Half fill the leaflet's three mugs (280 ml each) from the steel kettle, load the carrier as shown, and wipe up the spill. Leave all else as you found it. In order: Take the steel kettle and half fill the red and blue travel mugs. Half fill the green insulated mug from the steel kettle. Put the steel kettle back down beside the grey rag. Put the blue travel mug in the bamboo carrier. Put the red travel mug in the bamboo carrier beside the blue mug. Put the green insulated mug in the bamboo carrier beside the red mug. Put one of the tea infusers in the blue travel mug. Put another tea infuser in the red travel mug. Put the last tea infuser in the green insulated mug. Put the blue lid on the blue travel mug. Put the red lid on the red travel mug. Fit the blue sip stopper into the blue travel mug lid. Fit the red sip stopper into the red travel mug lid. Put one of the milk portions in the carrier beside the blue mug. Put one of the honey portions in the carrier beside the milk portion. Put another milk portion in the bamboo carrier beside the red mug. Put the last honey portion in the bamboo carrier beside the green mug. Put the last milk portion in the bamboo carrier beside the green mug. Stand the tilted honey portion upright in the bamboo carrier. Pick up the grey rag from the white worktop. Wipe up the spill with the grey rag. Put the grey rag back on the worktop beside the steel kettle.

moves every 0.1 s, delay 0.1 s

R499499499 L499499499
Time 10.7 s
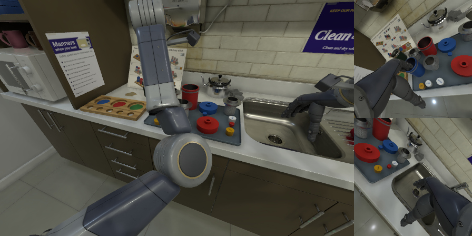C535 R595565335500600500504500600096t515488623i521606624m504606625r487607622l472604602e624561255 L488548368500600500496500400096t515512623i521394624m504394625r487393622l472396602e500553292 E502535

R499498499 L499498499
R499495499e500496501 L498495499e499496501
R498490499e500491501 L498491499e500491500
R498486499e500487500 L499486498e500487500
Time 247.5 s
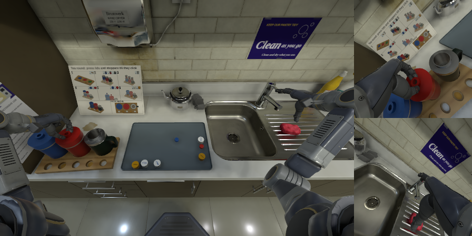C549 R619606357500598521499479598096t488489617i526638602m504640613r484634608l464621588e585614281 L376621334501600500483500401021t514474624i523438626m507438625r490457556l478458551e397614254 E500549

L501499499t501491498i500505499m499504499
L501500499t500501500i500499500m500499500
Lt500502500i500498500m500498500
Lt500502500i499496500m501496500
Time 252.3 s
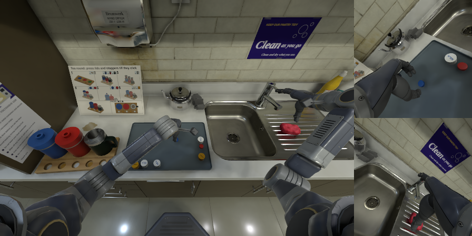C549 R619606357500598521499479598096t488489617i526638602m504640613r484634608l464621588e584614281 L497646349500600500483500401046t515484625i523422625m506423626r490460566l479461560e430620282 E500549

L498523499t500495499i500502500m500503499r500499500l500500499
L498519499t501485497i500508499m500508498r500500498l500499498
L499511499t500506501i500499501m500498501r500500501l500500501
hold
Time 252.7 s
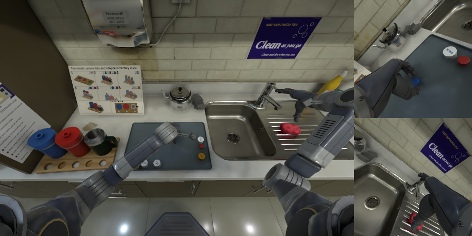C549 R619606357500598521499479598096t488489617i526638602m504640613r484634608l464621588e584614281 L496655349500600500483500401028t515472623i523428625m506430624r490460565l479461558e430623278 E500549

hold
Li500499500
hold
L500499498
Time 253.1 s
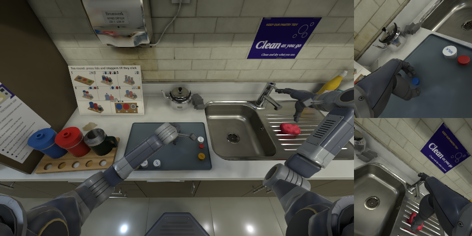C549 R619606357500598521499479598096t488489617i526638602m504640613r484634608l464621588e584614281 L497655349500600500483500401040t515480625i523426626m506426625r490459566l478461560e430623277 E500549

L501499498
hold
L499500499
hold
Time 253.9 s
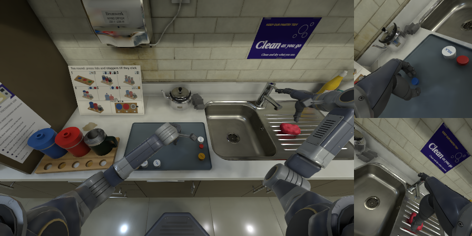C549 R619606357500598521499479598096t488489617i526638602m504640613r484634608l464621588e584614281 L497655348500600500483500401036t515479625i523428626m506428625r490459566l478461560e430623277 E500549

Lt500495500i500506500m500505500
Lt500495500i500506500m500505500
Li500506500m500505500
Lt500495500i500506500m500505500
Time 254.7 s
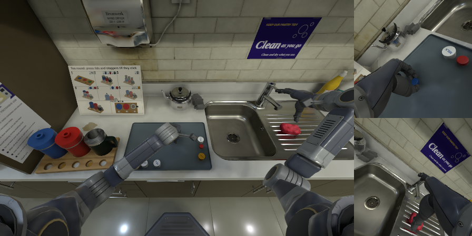C549 R619606357500598521499479598096t488489617i526638602m504640613r484634608l464621588e584614281 L497655349500600500483500401016t515470625i524440626m506438626r490459566l478461560e430623278 E500549

Lt501488496i499505498m500503498r500500497l501500497
Lt501486496i499506498m500505498
Lt501488497i499507498r500500497
Lt501488497i499508498m500506498r500500497l501500498
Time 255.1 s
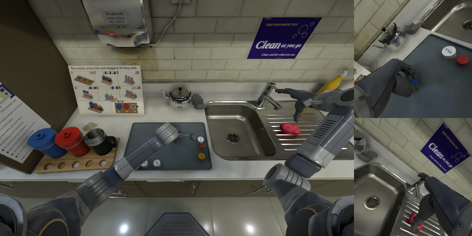C549 R619606357500598521499479598096t488489617i526638602m504640613r484634608l464621588e584614281 L497655348500600500483500401015t515468624i524439626m506438625r490460563l479461557e430623277 E500549

Ll501500498
Lr500500497l500500498
Lt501491497i499505498m499504498
Lt500497499i499502499m500501499r500499500l500500501
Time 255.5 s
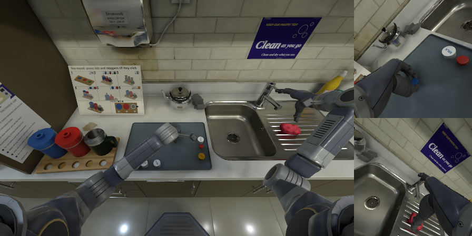C549 R619606357500598521499479598096t488489617i526638602m504640613r484634608l464621588e584614281 L497655348500600500483500401014t515469625i524440626m507438625r490460560l479461554e430623277 E500549

Lt500501500i500499500m500499500r500500502
Lt500502500i500497500m500497500
Lt500503500i500496500m500496500
Lt500504500i500495500m500495500
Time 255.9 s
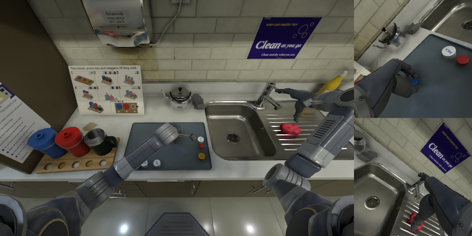C549 R619606357500598521499479598096t488489617i526638602m504640613r484634608l464621588e584614281 L497655348500600500483500401019t515471625i524438626m506437625r490460562l479461556e430623277 E500549

Lt500511500i500487500m500489500r500500502l500500502
Lt500509500m500491500
Li499492499m500494500
Lt500502500r500500502l500500502
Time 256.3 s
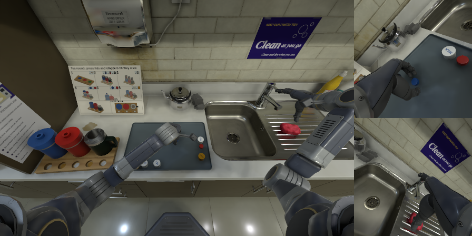C549 R619606357500598521499479598096t488489617i526638602m504640613r484634608l464621588e584614281 L497655348500600500483500401039t515480625i524426626m506426625r490460563l479461558e430623277 E500549

hold
Lr500500502
Li500501500
hold
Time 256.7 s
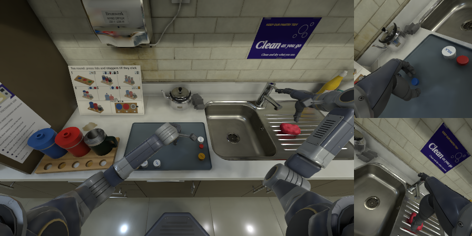C549 R619606357500598521499479598096t488489617i526638602m504640613r484634608l464621588e584614281 L497655348500600500483500401041t514481625i523425625m506426625r490460566l479461559e430623277 E500549

hold
Lt501494500i500504500m500505500
hold
Li500504500m500505500
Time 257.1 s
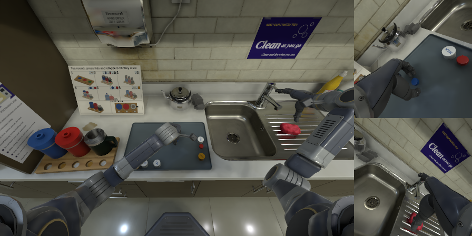C549 R619606357500598521499479598096t488489617i526638602m504640613r484634608l464621588e584614281 L497655348500600500483500401036t515479625i523428625m506428625r490460566l479461559e430623277 E500549

Lt500495500i500504500m500505500
Lt500495500i500504500m500505500
Lt500495500i500504500m500505500
Lt500495500i500504500m500505500
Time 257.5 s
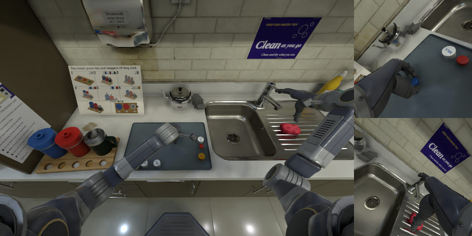C549 R619606357500598521499479598096t488489617i526638602m504640613r484634608l464621588e584614281 L497655348500600500483500401023t515472625i523433625m506435625r490460566l479461559e430623277 E500549

Lt500495500i500504500m500505500
Lt500495500i500504500m500505500
Lt499500500i500504501m500500499
Li500504500m500499499
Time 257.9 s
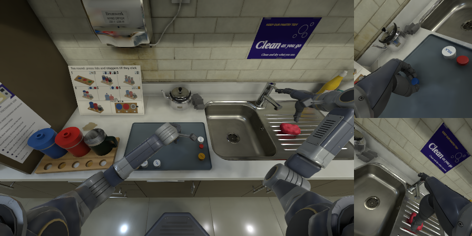C549 R619606357500598521499479598096t488489617i526638602m504640613r484634608l464621588e584614281 L497655348500600500483500401017t516470625i523438625m507438626r490460566l479461559e430623278 E500549

Li500505500
Lt500494499i500501500m500502500
Lt501489497i500502499m500504499r500500498l500500499
Lt502490498r500500497l501500497
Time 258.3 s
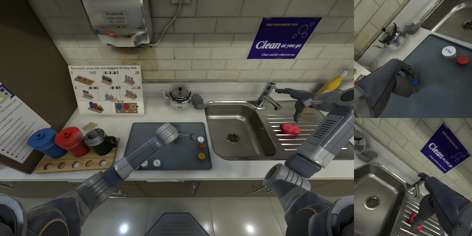C549 R619606357500598521499479598096t488489617i526638602m504640613r484634608l464621588e584614281 L497655348500600500483500401016t515469625i524439626m507437625r490460565l479461559e430623278 E500549

Li499503499
Lt501491498i499505499m499505499r500500497
Li499505498m499505498r500500497l500500498
Ll500500498
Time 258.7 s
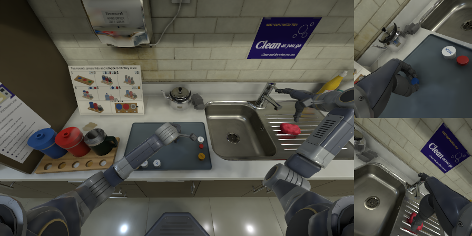C549 R619606357500598521499479598096t488489617i526638602m504640613r484634608l464621588e584614281 L497655348500600500483500401015t515468625i524439626m506438625r491460562l479461556e430623278 E500549

Lr500500497l500500498
Li499504499m500504499l501499498
L499492499
L499478499r499499498l500499498
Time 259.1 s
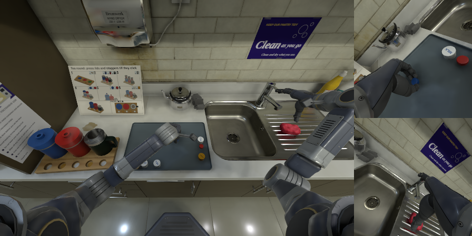C549 R619606357500598521499479598096t488489617i526638602m504640613r484634608l464621588e584614281 L497654348500600500483500401015t515468625i524439625m506438625r491460559l479460553e430623278 E500549

L495464498e496489516
L490454498
L480453497500499500500t501490497m500505498r500499499l500499499
L468459496t501489497i499506499
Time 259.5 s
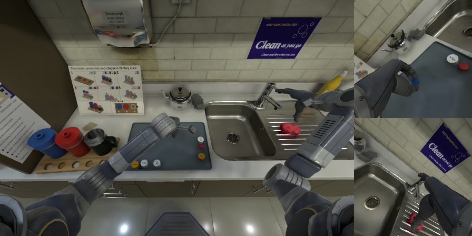C549 R619606357500598521499479598096t488489617i526638602m504640613r484634608l464621588e584614281 L494639348500600500484500401015t515468625i524439625m506438625r490459558l479460552e428620283 E500549

L457468495500499500500t501488496i499506498m500506497r500499499l500499499
L450478494500498500500t501488496i499507498r500499499e478500487
L447487493e477503481
L445491493499498500500i499506498r500499499e479505477
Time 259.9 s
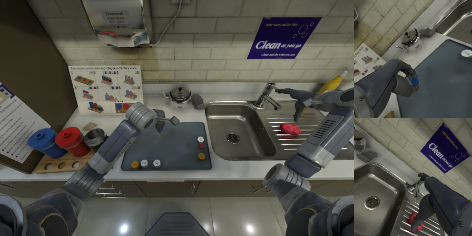C549 R619606357500598521499479598096t488489617i526638602m504640613r484634608l464621588e584614281 L473626346500600500486501401014t515468624i524439625m506438625r490458556l478458551e419619278 E500549

L444493493t500489497i499505498m500505498e483505476
L445493494500498501500t500491498i499504499m500504499e485504476
L445493494500498501500e486502478
L445493493500498500500e486501480
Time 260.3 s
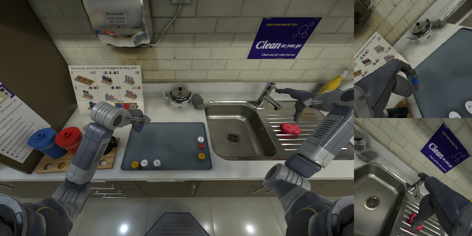C549 R619606357500598521499479598096t488489617i526638602m504640613r484634608l464621588e584614281 L452623344500600500489500401015t515468625i523439625m506438625r490457556l478458551e414621269 E500549

L445493493500498500500m500505498e487499482
L445493494500498500500e487497485
L445493494500498500500
L445493493500498501500
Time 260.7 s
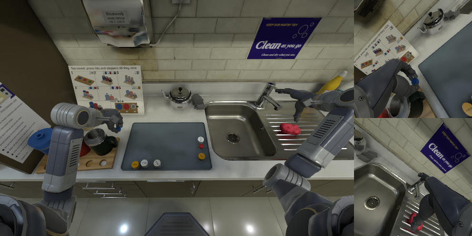C549 R619606357500598521499479598096t488489617i526638602m504640613r484634608l464621588e585614281 L428620341501600500491500400015t515468625i523439626m506438625r490457556l478458551e408621261 E500549

L445493493499498501500t501489497i499505498m500506498
L445493494499498500500t501488497i499506498
L445493494500498500500t501489497i499505498
L445493493t501488496i499506498e482488492
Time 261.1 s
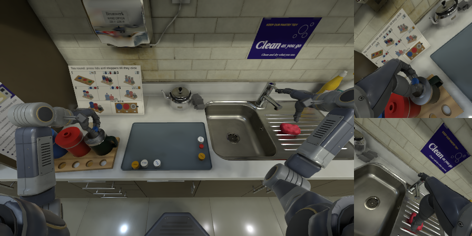C549 R619606357500598521499479598096t488489617i526638602m504640613r484634608l464621588e585614281 L401617338500600500494500400015t515468625i523439625m506438625r490457556l478458551e401617256 E500549

L445493493500498501500m500506497e481486493
L445492493500497501500e482485496
L446492493e483484498
L446493493500498500500e483483499
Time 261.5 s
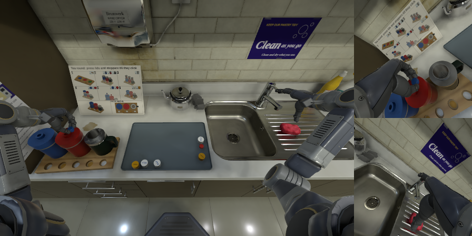C549 R619606357500598521499479598096t488489617i526638602m504640613r484634608l464621588e585614281 L380614336500600500497500400015t515468624i523439625m507438625r490457556l478458551e395613254 E500549

L446493494500498500500e483481500
L445493493501498500500
L451494494
L461497495500498501500
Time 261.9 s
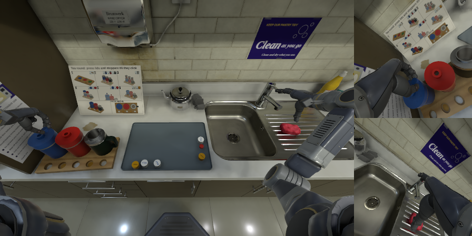C549 R619606357500598521499479598096t488489617i526638602m504640613r484634608l464621588e585614281 L356612333501600500500500400015t515468624i523439625m507438625r490457556l478458551e387604254 E500549

L475499496
L490499498
Lt501489498i500505499
Lt501491498i500504499m499505498
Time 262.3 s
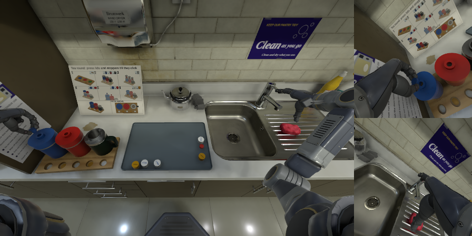C549 R619606357500598521499479598096t488489617i526638602m504640613r484634608l464621588e585614281 L347612332500600500501500400015t515468624i523439625m507438625r490457556l478458551e384599255 E500549

hold
hold
hold
hold
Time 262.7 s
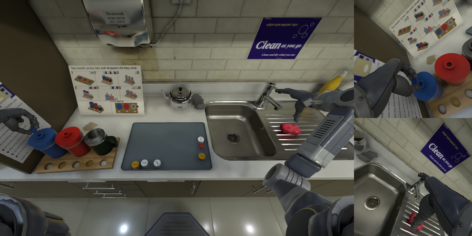C549 R619606357500598521499479598096t488489617i526638602m504640613r484634608l464621588e585614281 L347611332500600500501500400015t515469625i524439625m506438625r490457556l478458551e384599255 E500549

hold
L502499499
hold
hold
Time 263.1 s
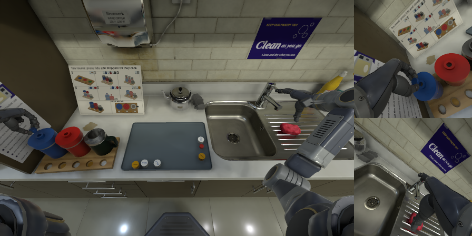C549 R619606357500598521499479598096t488489617i526638602m504640613r484634608l464621588e585614281 L347611332500600500501500400015t515469625i524439625m506438625r490457556l478458551e384600255 E500549

hold
L501500498501500499500
L501501498
L500507498
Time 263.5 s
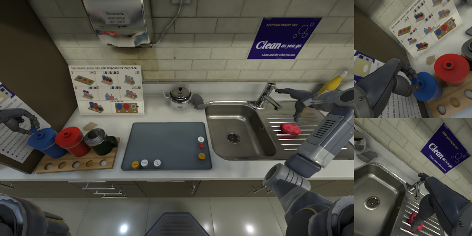C549 R619606357500598521499479598096t488489617i526638602m504640613r484634608l464621588e585614281 L347612332500600500501500400015t515469625i524439625m506438625r490457556l478458551e384600254 E500549

L500513498500501500500
L501513498
L501508499
L501506499
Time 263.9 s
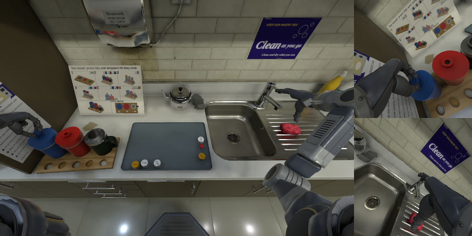C549 R619606357500598521499479598096t488489617i526638602m504640613r484634608l464621588e585614281 L347616332501600500500500400015t515469625i524439625m506438625r490457556l478458551e386602254 E500549

L501505499
hold
L500501500
hold
